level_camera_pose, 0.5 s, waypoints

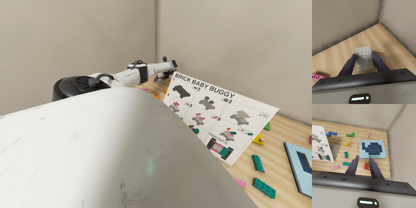R 518 217 -78, 40 77 50, 79 0 -62, 40. L 21 523 785, -32 76 56, 86 -1 50, 63. Base. Head 63 47. Camera 541, 0 73 68, 100 0 0
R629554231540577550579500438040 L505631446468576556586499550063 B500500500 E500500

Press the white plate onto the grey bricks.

L503613444479578559595502531053 E499500
